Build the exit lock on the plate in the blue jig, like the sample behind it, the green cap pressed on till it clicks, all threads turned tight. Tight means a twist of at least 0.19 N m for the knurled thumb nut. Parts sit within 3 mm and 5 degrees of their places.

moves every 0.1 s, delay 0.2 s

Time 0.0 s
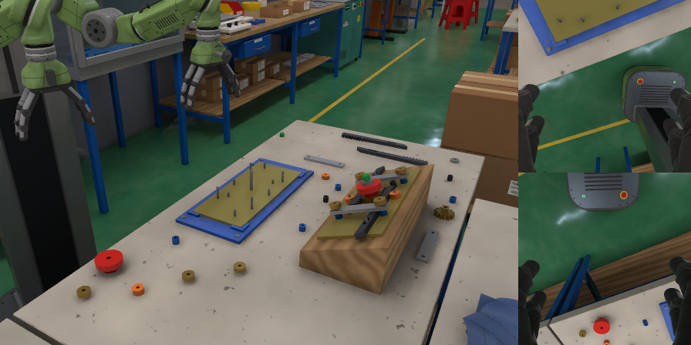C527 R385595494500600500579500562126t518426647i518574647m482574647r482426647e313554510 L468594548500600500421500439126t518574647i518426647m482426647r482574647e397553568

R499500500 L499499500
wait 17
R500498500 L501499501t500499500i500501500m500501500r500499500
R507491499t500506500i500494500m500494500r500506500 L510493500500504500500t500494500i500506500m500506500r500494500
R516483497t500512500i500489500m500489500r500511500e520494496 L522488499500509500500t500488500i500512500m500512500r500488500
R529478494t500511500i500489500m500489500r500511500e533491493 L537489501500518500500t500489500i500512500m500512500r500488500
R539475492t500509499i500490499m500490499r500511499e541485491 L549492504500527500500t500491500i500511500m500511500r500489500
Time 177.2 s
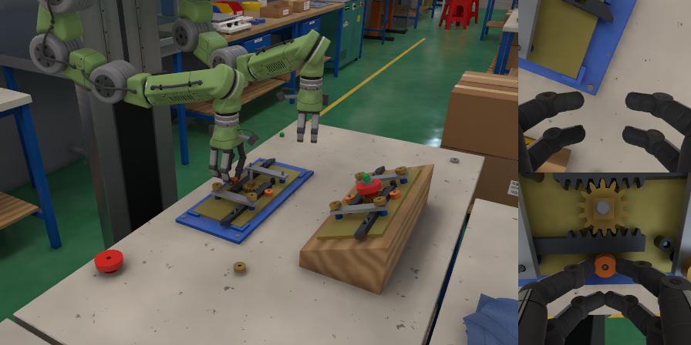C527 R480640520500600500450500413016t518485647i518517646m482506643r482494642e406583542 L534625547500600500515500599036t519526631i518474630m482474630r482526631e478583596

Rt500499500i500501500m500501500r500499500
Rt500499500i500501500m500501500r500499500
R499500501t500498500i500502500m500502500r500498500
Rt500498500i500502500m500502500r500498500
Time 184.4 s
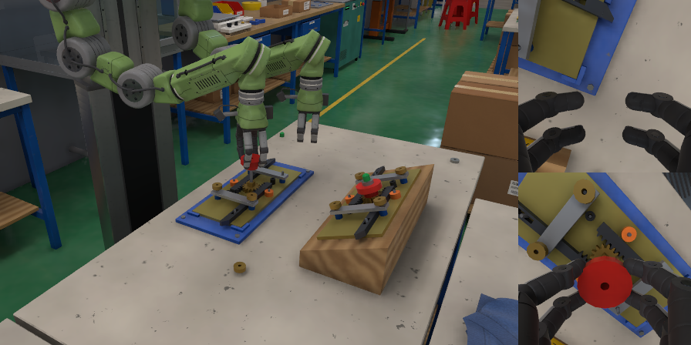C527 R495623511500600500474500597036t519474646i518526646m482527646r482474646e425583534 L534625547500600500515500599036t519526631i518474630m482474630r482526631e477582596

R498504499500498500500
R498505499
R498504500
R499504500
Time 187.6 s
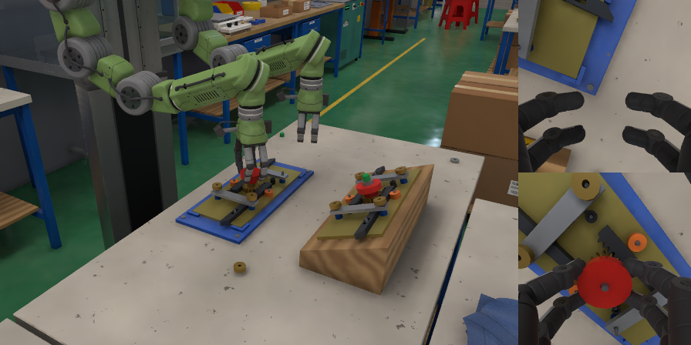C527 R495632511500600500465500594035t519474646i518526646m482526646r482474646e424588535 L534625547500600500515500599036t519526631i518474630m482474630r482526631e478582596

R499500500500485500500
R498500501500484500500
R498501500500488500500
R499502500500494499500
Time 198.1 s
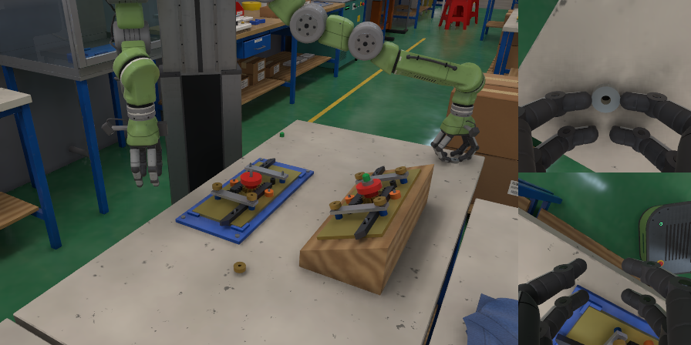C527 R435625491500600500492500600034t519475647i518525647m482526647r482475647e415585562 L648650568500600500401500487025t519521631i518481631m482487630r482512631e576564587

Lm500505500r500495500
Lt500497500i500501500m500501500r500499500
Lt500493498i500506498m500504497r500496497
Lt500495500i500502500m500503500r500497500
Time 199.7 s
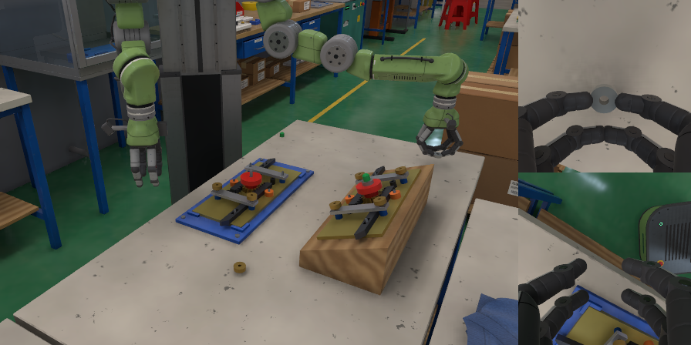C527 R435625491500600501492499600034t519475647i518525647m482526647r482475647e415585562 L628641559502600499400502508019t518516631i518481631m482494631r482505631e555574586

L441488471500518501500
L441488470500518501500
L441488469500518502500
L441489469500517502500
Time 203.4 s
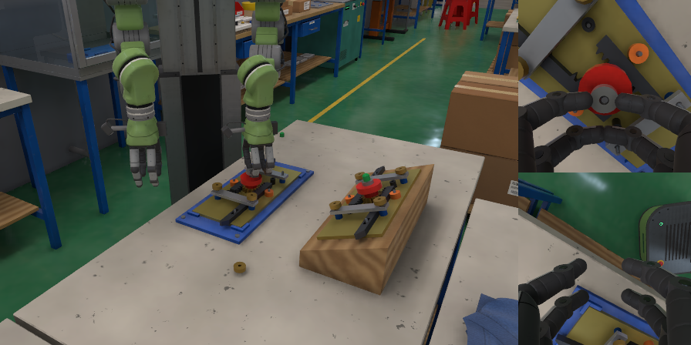C527 R435625491500600500492500600034t519475647i518525647m482526647r482475647e415585562 L500634512500600500474500596019t518516631i518482631m482494631r482505631e504580589

L500504501i497513493
L500504501t500496498i498507497m500506496r500493496
Lt499500500i500501500m500501500r500499500
L500500501t499501500i500499500m500499500r500501500
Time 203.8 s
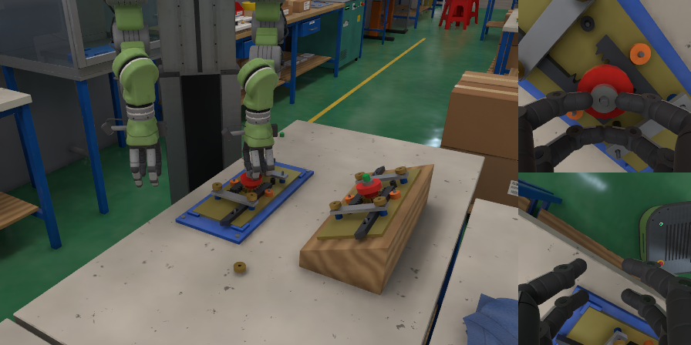C527 R435625491500600500492500600034t519475647i518525647m482526647r482475647e415585562 L500635512500600500474500596019t519516631i518482630m482494631r482505631e504581589

Lt500502500i500498500m500498500r500502500
Lt500502500i500498500r500502500
Lt500503500i500497500m500497500r500503500
Lt500507500i500492500m500488500r500512500
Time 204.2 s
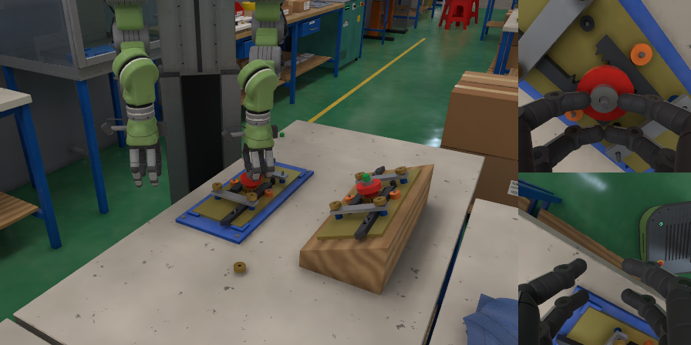C527 R435625491500600500492500600034t519475647i518525647m482526647r482475647e415585562 L500636512500600500474500596024t518519631i518479631m482492631r482507631e504581589

Lt500509500i500490500m500483500r500517500
Lt500508500i500494500
Lt501506500i500499500
Li500503500r500503499
L500500501t501504499r500501499
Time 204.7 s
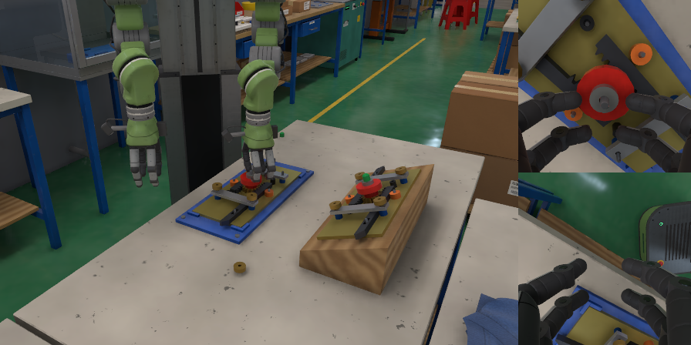C527 R435625491500600500492500600034t519475647i518525647m482526647r482475647e415585562 L500636512500600500474500596041t518527631i518471631m482478631r482522631e504581589

L500495501t500505503i500493504m500490504r500511504
L500485501t500507508i500488509m500487508r500514508
L500483501i500489507r500512507
Li500495504
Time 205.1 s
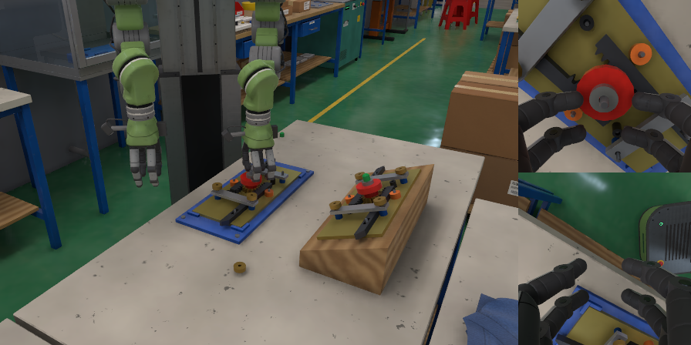C527 R435625491500600500492500600034t519475647i518525647m482526647r482475647e415585562 L500635512500600500474500596045t519532631i518472632m482473632r482526632e504581589

hold
Lt500501501
Lt499500500
Lt500502501i500499501m500498501r500502502
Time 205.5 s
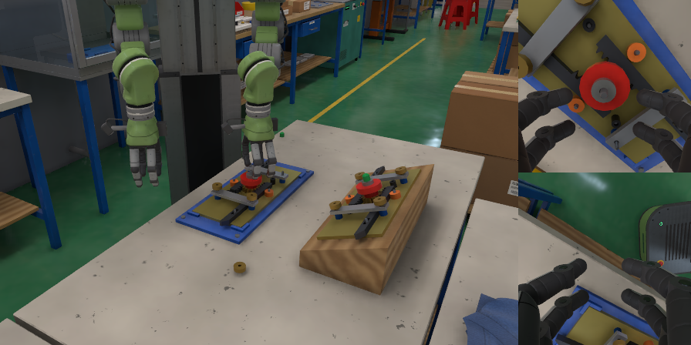C527 R435625491500600500492500600034t519475647i518525647m482526647r482475647e415585562 L500631512500600500474500596060t519538639i518462639m482462639r482538638e504579589

Lt500510505i500490505m500490505r500510506
Lt500523508i500480508m500480508r500520508
Lt500530506i500474507m500474507r500526507
Lt500521503i500478503m500478503r500522503
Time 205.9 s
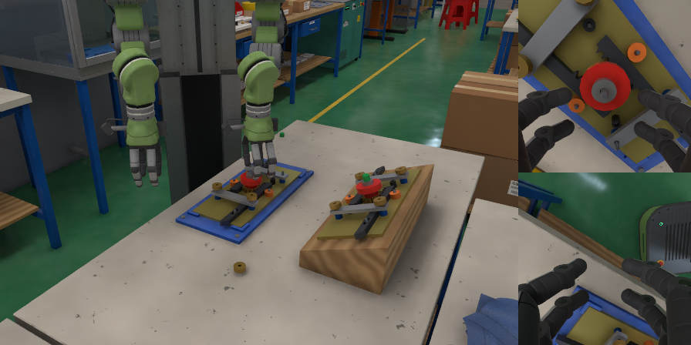C527 R435625491500600500492500600034t519475647i518525647m482526647r482475647e415585562 L500631512500600500474500596066t519541641i518459641m482459641r482541641e504579589

Li500483500m500483500r500517500
Lt500506499i500491499m500491499
Lt500505499
hold
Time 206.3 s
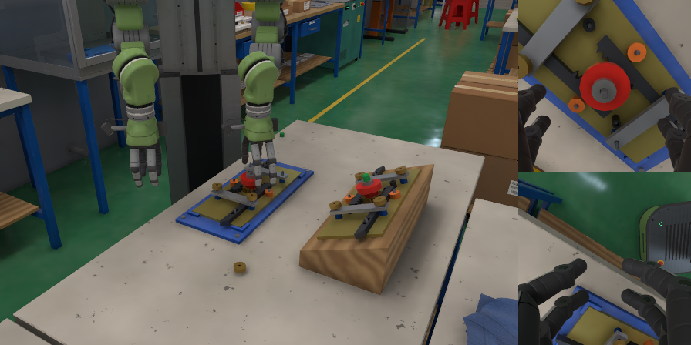C527 R435625491500600500492500600034t519475647i518525647m482526647r482475647e415585562 L500631512500600500474500596124t519570647i518430647m482430647r482570647e504579589

Lt500501500
L505495500500501500500t500489500i500506500m500506500r500494500
L516489498t500487500i500511500m500512500r500488500
L530487495500502500500t500489500i500512500m500512500r500489500
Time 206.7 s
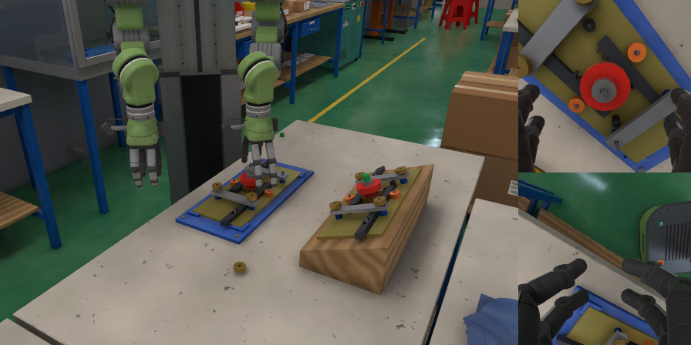C527 R435625491500600500492500600034t519475647i518525647m482526647r482475647e415585562 L500631512500600500474500596126t519575646i518426647m482426646r482574647e504579589

L544489493500503500500t500493500i500511500m500511500r500489500
L554490495500504500500t500494500i500511500m500511500r500489500
L559491501500504500500t500495500i500511500m500512500r500489500
L561492509500504500500t500495500i500511500m500511500r500489500
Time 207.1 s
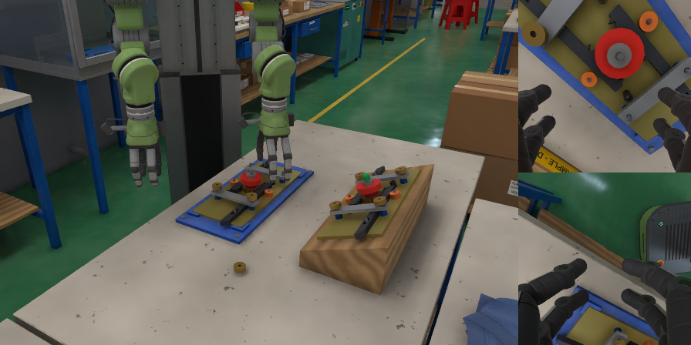C527 R435625491500600500492500600034t519475647i518525647m482526647r482475647e415585562 L512627510500600500477500597106t519561647i518439647m482439647r482562647e507577586

L560492516500504499500t500494500i500511500m500511500r500489500
L559492521500504499500t500493500i500512500m500512500r500489500
L558493523500505499500t500492500i500512500m500512500r500489500
L558495523500505499500t500491500i500512500m500512500r500488500
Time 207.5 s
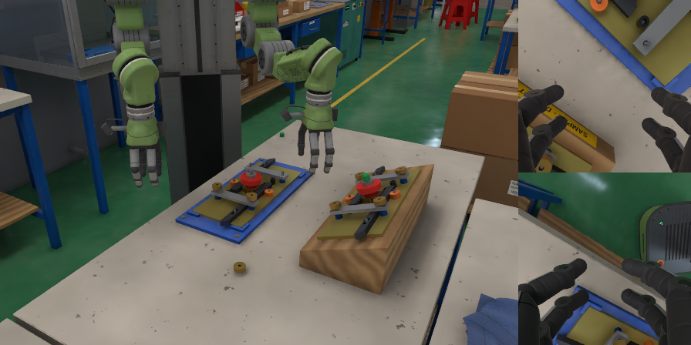C527 R435625491500600500492500600034t519475647i518525647m482526647r482475647e415585562 L538623512499600500483500599086t519554647i518452647m482453647r482548647e513576584

L558497523500504499500t500491500i500512500m500512500r500488500
L558499523500504499500t500491500i500512500m500511500r500488500
L558501523500505499500t500490500i500505500m500505500r500495500
L557506523500505499500t500488500i500505500m500504500r500494500
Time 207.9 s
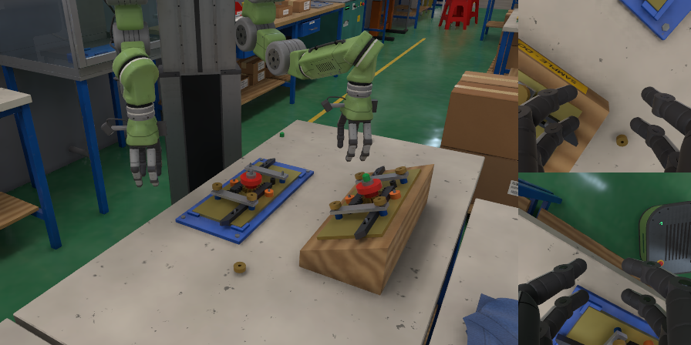C527 R435625491500600500492500600034t519475647i518525647m482526647r482475647e415585562 L563621522499600500490500599061t519543647i518466647m482467647r482535647e521576584

L556513522500505498500t500488500
L546523518500504498500t500497499i500508498m500508498r500492498
L529533512t500498500i500501500m500501500r500499500
L514535506500501498500t500498500
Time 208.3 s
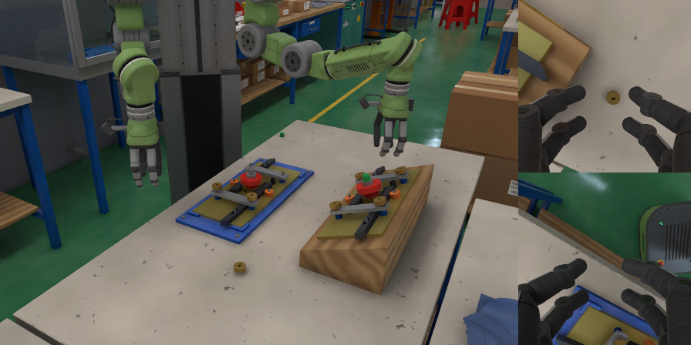C527 R435625491500600500492500600034t519475647i518525647m482526647r482475647e415585562 L589624532498600500497500600040t519530647i518473647m482473647r482527647e533577581

L504529502
L499518501m500499500r500501500
L498507500500500499500
hold
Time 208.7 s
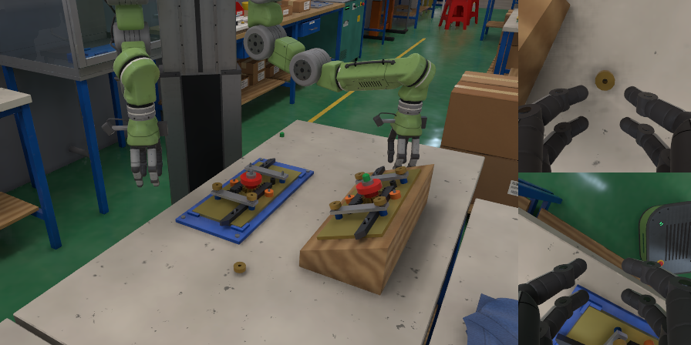C527 R435625491500600500492500600034t519475647i518525647m482526647r482475647e415585562 L598638535499600500499500600035t519526647i518475647m482475647r482525647e537583581

hold
hold
hold
hold
L497499501
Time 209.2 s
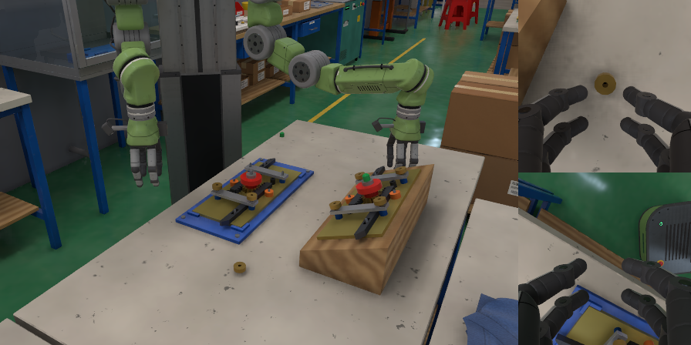C527 R435625491500600500492500600034t519475647i518525647m482526647r482475647e415585562 L597640535500600500499500600035t519526647i518475647m482475646r482525647e536584581

hold
hold
hold
R495498488500497500500 L499504500500503500500
R490497473500494500500 L499509499500505500500
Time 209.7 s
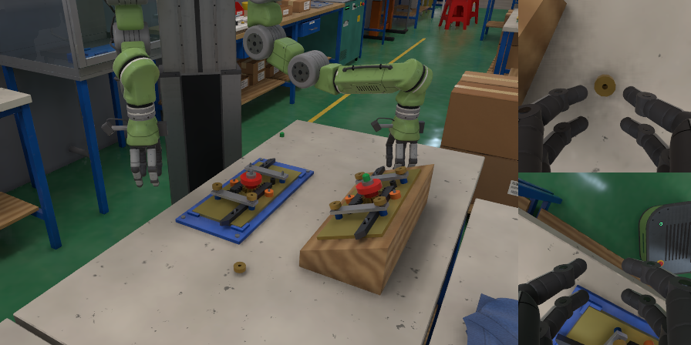C527 R435625491500600500492500600034t519475647i518525647m482526647r482475647e415585562 L597640535500600500499500600035t519526647i518475647m482475646r482525647e536584582

R486503458500491500500 L499511499500504500500
R483512448499489500500 L499510499t500497500i500503500m500502500r500497500
R480516441499488500500 L499508500t500491500i500509500m500508500r500491500
R478516440498487500500 L499504501t500495500i500503500m500503500r500497500
